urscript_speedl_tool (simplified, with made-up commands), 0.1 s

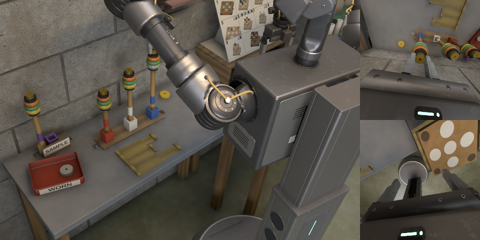R 400 805 1267, 0 100 0, 87 0 49, 110. L -47 795 1240, 0 100 0, -81 0 -59, 24. Base. Camera 1850, 4 68 74, 100 -6 0

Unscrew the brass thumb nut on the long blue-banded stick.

right: speedl(in_tool([0.000, 0.000, 0.000, 0.00, 0.00, 0.00]), a=5)
right: rq_move(0)
left: speedl(in_tool([0.001, 0.000, 0.000, -0.03, -0.07, -0.06]), a=5)
left: rq_move(113)
set_base([0.000, 0.000, 0.00])
